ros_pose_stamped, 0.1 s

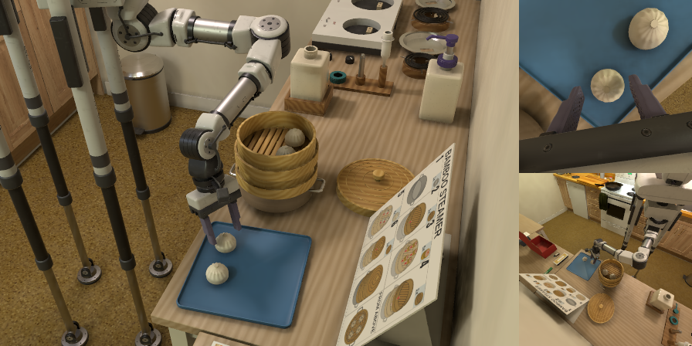R 458 -467 53, 18 -23 -96, -80 -60 0, 60. Base. Camera 537 -1369 972, 0 77 -64, 100 -3 -3
pose: {position: {x: 0.4578, y: -0.4670, z: 0.0531}, orientation: {x: 0.886, y: -0.440, z: 0.135, w: 0.065}}
gripper: {position: 0.0598}
base: {forward: 0.0000, left: 0.0000, turn_left: 0.000}

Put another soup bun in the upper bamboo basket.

pose: {position: {x: 0.4569, y: -0.4672, z: 0.0341}, orientation: {x: 0.886, y: -0.440, z: 0.131, w: 0.066}}
base: {forward: -0.0001, left: -0.0001, turn_left: 0.000}
